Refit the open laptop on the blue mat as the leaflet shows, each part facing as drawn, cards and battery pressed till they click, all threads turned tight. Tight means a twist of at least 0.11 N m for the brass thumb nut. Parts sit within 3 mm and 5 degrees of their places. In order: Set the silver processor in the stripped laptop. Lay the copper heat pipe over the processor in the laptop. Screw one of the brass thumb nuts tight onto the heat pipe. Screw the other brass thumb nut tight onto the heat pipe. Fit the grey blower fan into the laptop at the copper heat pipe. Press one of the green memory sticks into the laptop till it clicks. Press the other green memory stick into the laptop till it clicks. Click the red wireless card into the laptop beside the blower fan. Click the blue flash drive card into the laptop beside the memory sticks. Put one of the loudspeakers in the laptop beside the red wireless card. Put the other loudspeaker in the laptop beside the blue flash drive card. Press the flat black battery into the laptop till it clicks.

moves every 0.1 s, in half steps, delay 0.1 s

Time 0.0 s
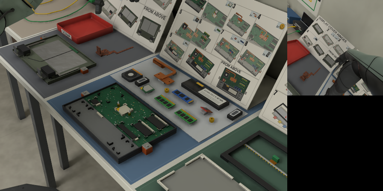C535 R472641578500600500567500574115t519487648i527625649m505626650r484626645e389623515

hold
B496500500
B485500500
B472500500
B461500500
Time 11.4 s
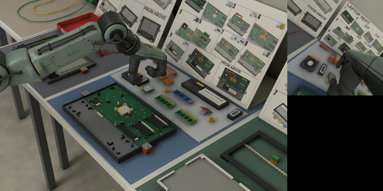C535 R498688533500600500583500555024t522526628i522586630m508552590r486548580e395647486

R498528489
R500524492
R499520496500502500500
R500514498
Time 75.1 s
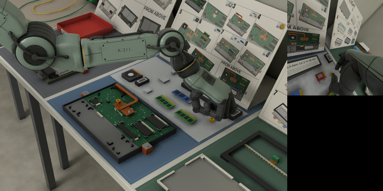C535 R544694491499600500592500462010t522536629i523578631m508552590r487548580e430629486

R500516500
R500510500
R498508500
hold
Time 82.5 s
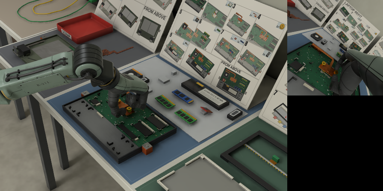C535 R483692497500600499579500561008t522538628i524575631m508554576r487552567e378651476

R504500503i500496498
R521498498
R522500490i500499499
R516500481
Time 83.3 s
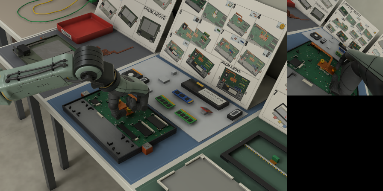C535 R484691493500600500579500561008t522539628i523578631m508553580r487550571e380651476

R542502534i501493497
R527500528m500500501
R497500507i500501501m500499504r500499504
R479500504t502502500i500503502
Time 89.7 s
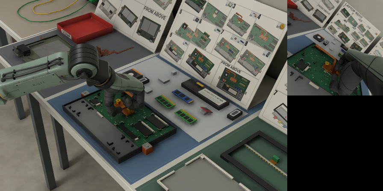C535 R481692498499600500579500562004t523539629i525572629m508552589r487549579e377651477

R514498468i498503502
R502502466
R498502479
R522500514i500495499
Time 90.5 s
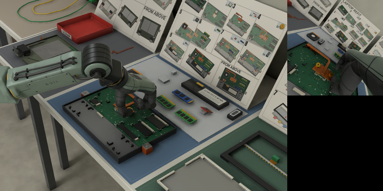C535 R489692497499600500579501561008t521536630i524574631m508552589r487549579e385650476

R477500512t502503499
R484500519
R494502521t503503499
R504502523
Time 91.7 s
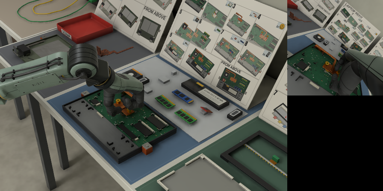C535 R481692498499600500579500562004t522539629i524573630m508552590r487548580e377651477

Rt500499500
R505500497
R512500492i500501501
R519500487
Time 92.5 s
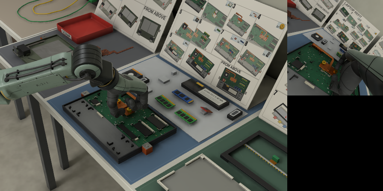C535 R484691495500600500579500562008t522538629i523578632m508552590r487548580e379651476

R522500514i500495499
R544500539i500495498
R528500526i500498499
R497500506i500500499
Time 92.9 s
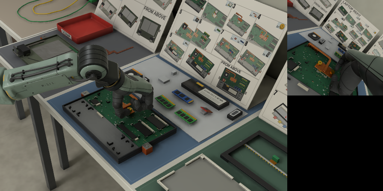C535 R488692496499600500579501561007t522537629i524574631m508552590r487548580e384650476

R479500502t502505499
R478500510
R484500519t503503499
R494502521t503503499
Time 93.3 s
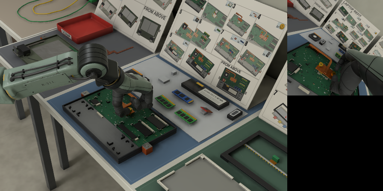C535 R486691497500600500579500561007t521537629i524574630m508552590r487548580e382651476

R504502523
R505500517t502505498
R478500488t501506498
R456500465t500505498
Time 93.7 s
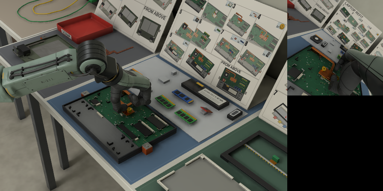C535 R486692501499600500579501561007t524537629i524574630m508552590r487548580e381651477

R474500475t499501500
R505500495t498498501
R521500496i500499500
R524500490
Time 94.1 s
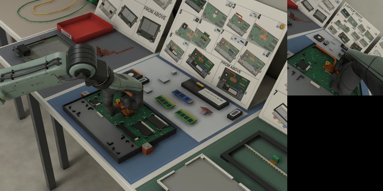C535 R481692497500600500579500562003t523541628i524574630m508552590r487548580e376652477

R521498477t500499500
R514498468t500499500i499502502
R500502467i499499500
R497504481i500497499
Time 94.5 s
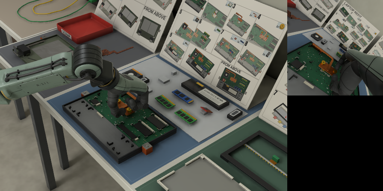C535 R484691495500600500579500562007t522539629i523577632m508552590r487548580e379651476

R522502514
R544500539i500495499
R526500525
R495500505i500499500
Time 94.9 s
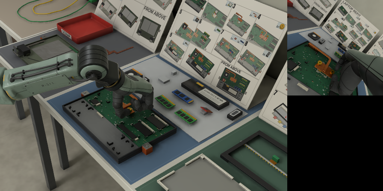C535 R489692497499600500579501561009t521535630i524574631m508552590r487548580e385650476

R481500505t502504499i500501500
R480500510t502503499
R485500517t503503499
R492502521t503504499
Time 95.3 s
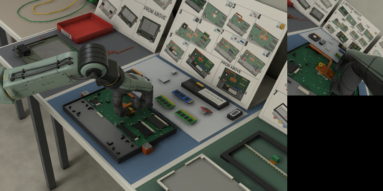C535 R486691497500600500579500561007t520537629i524574631m508552590r487548580e382651476

R504502523t503504499
R505502517
R479502492t502507498
R455502469t500506498
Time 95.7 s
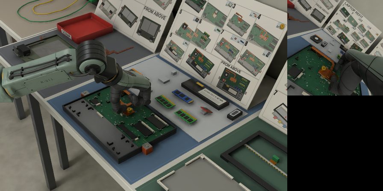C535 R485691501499600500579500561007t524537629i524574631m508552590r487548580e381651477

R474500475t499501500
R505498493t499498501
R521500498t499497501
R524500490t499498500
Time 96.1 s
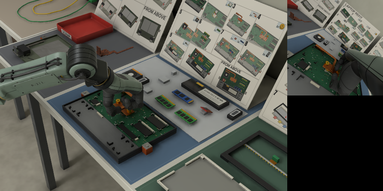C535 R481692497500600500579500562003t523541628i524574631m508552590r487548580e376652477

R520498479i499502501
R518496469i498504502
R513496462i498505502
R511498455i498504502
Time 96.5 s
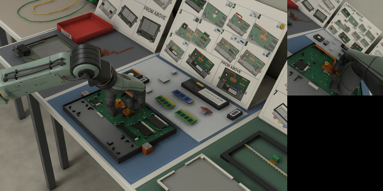C535 R481692497499600501578501563004t523539628i525572629m508552590r487548580e378651476

R514498458
R519500463i497499501
hold
Ri496496500
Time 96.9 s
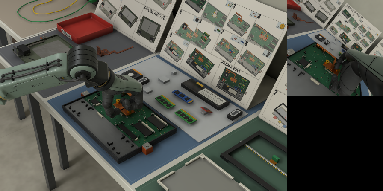C535 R480691496499600500577500564007t522539628i526578631m508552590r487548580e377651476

hold
R523502466i496495500
Ri496494500
Ri497494500
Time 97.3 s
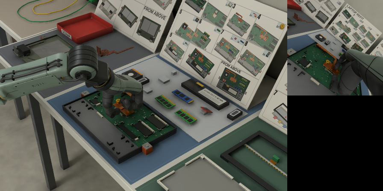C535 R480691496499600500576500565007t522539628i525578631m508552590r487548580e377651476

R523502464i497493500
R529502467
R553502488i497493499
R575504504500510498500
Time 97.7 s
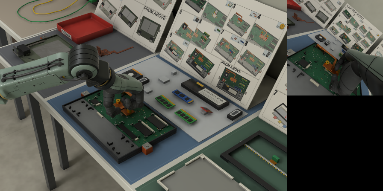C535 R481692497499600500576501565004t522539628i524572630m508552590r487548580e377651476

R558498497
R528490483i495511506
R503498494i498507501
R490500512t497505498i499504500
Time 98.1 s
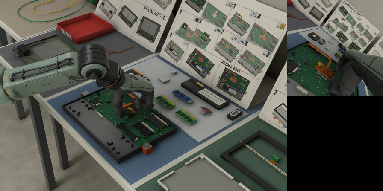C535 R488692496501600500579500561006t523536630i524571631m508553590r487548580e382651476

R485498524t499504498
R491500527i500501500
R503502527t504505498
R508502522t504506498
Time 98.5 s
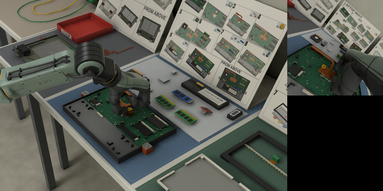C535 R485692500500600500579500561009t519535630i524574631m508553590r487548580e380651477

R484502499t505508497
R459500470
R473500472t501502499
R504500491t499498501
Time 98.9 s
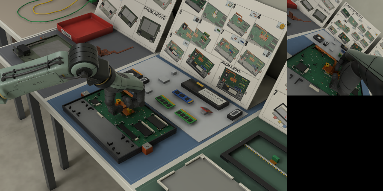C535 R480692498501600500579499561002t523542627i524574631m508553590r487548580e375652477

R521500498t499497501
R524502492t499497501
R520500481
R515496472
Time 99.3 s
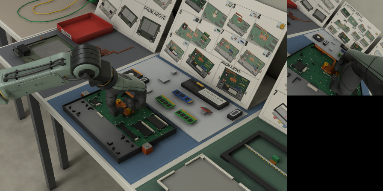C535 R482692498500600501578500562003t522539628i525570628m508552590r487548580e378651477

R511498463i498505503
R513498462i498504502
R540500483i497502502
R567500503
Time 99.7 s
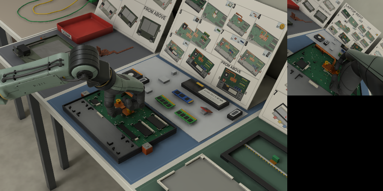C535 R481692497500600501577500563006t522539629i526575630m508552590r487548580e377651476

R555496498
R518498493i498504502
R488500508t500505498i500499499
R476498518500500500500t500502499
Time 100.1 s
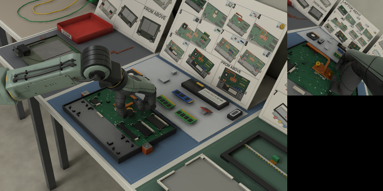C535 R489692496500600500579500561007t522538629i523576632m508552590r487548580e383651476

R482498523
R487498526t507501500i500499500
R493498529t509502499i500499500
R504500531t510505498
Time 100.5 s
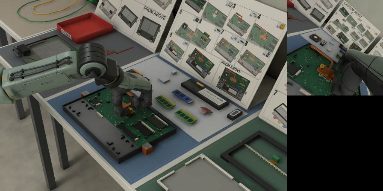C535 R486692499500600500579500562010t516534630i524575631m508552590r487548580e381651477

R511504527t509507497
Rt505507497
R503502496t499501500
Rt497499501
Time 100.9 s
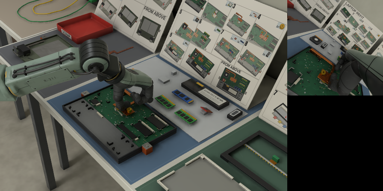C535 R487692503500600500579500562003t526541628i524574631m508552590r487548580e382651477

Rt496498501
R494500497t496497501
R472502476
R451502458t497497501
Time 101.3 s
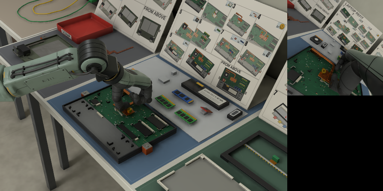C535 R486692502500600500579500562004t524540628i524574631m508552590r487548580e381651477

R471500470
R503498494t501500500
R520500500t501501500
R524502492
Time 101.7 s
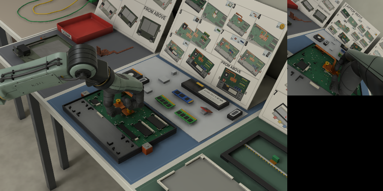C535 R481692498500600500579500562006t522538629i524574631m508552590r487548580e376652477

R518500481
R513496472i499504502
R511498463
R513500462i498502502
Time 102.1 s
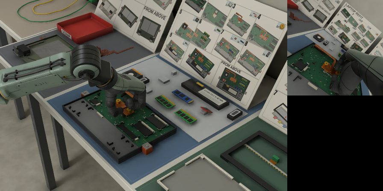C535 R482692497500600501578500563005t522539629i525574630m508552590r487548580e378651476

R540500483
R566500505
R553498498i497503502
R506502499i499501500
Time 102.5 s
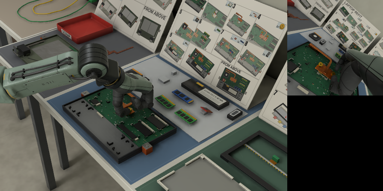C535 R489692497500600500578500562009t522535630i524575631m508553590r487548580e383651476

R482500509i500499499
R476496518
R482498523t503501499
R494500523
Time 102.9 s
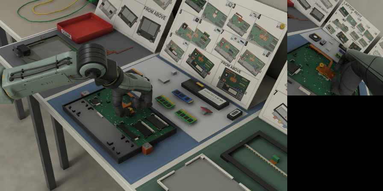C535 R486692498500600500579500562008t519536630i524574631m508552590r487548580e382651476

R506502523t504504498
R509500518t502505498
R482500488
R454500463t500503499
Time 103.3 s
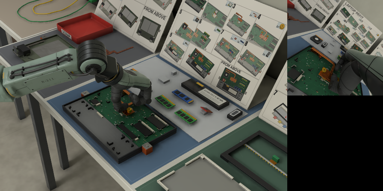C535 R486692502500600500579500562005t524539628i524574631m508552590r487548580e381651477

R471500472t499500500
R505500495t498499501
R520500500
R522500492t499499501
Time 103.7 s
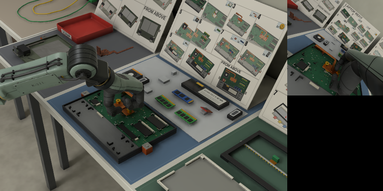C535 R481692498500600500579500562004t523540628i524573630m508552590r487548580e376652477

R520498481
R516498470i499504502
R511498463
R508498459i498504502
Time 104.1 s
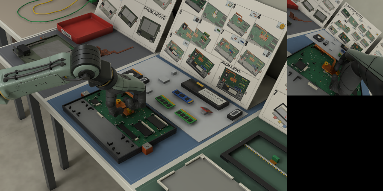C535 R482692497500600501578500563005t522539629i525574630m508552590r487548580e378651476

R511500461i498501502
R515502464
Ri497496501
Ri497494500
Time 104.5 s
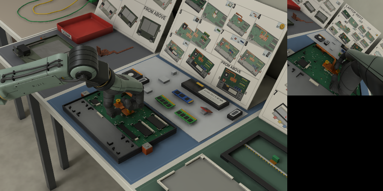C535 R481691496500600501577499564008t522539629i526580632m508552590r487548580e377651476

R522504470i497493500
R529504485i497492500
R536506501498504500500t500498500i497496499
R533504498500478500500t501502498i499498498m500500498r500501498
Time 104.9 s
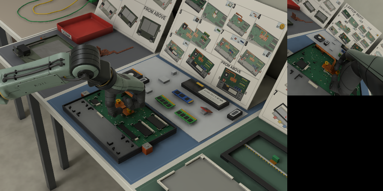C535 R483692498500600500576500565004t522538629i525570629m508552590r487548580e379651476

R524500492500448498500t500499500i498505502m499500500r500501500
R518498491500430498500i498506503
R506500503502420502500i499503501m500500501r500500501
R501496508502436502500i500501500
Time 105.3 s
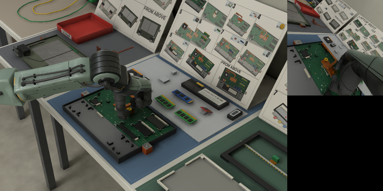C535 R486692497501600500544500590007t522538629i524575631m508552589r487549580e390649475

R499498506500470500500t500501500i500499500
R500500502t500505500i501495500
Rt500501500i501495500
R500500498i500494500
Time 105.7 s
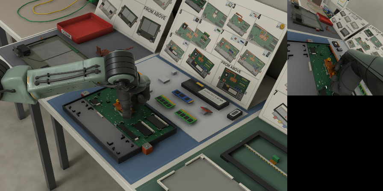C535 R486692498501600500524500597005t522538630i524573631m508553590r487549580e398647474

Ri500495500
R502500500500502502500i501495499
Rt501504498i501496498m500500499r500500499
Rt502512494i502491494m500500496r500500497
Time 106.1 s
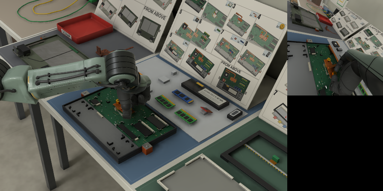C535 R486692498500600500524500597004t522537629i525568631m508553590r487549580e399646474

Rt502519490i503485490r500500496
R498500500500512500500t502518491i503485490m500500496
R498500498500528500500t502519491i503483490m500500496r500500497
R498500498500540500500m500500496r500500497
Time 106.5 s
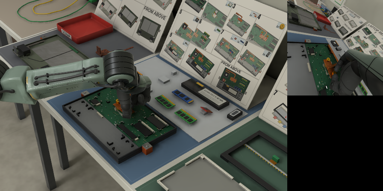C535 R486692498500600500534500594001t521540628i525568630m508553584r487549575e396647474

R498500498500544498500m500500496r500500497
R498500498500542498500t504518491m500500496r500501497
R498500498500542500500
R498500498500544500500t506518491i502482489m500500497r500501497
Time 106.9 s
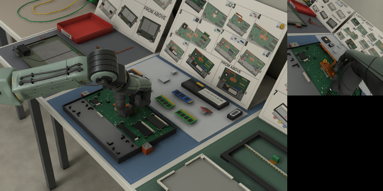C535 R486692497500600501560499580000t519541628i526568631m508553579r487550572e388649475

R498500498500544500500
R496502497500542500500t508518491m500501498r500501497
R496502497500542500500
R496502497500544500500
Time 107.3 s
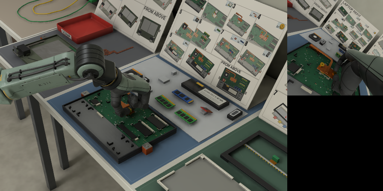C535 R486692497500600501582499557000t517541628i526568631m508553577r486551568e380651476

R496502499498544500500
R494502499498544500500
R494502501500544500500
R493502503500544500500
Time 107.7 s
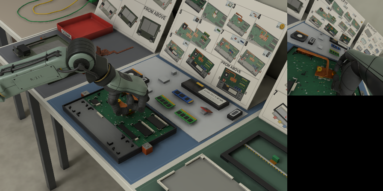C535 R486692496500600500597500526000t517542629i525567631m508554576r486551568e374652477

R493502505500542500500t510518490i503483489m500500499r500501499
R493502505500532500500
hold
hold
